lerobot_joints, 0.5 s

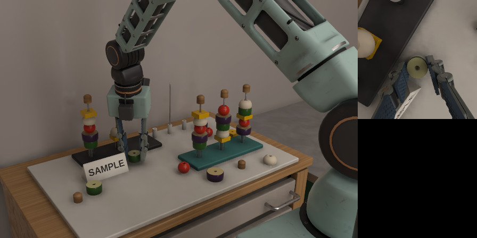R joints -19 44 -12 90 2 39 48, 611 71 46, 14 -11 -98, -62 -78 -1, 34. Torso joints 435. Base. Camera -242 476 517, 78 -50 -37, -54 -84 0
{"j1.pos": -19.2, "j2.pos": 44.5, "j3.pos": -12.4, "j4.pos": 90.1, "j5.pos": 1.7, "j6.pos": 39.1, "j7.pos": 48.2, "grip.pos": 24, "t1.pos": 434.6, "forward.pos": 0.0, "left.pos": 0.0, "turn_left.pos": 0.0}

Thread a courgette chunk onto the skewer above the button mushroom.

{"j1.pos": -17.6, "j2.pos": 35.9, "j3.pos": -10.9, "j4.pos": 86.4, "j5.pos": 0.1, "j6.pos": 50.0, "j7.pos": 40.8, "grip.pos": 21, "t1.pos": 434.6, "forward.pos": -0.2, "left.pos": -0.2, "turn_left.pos": 0.0}
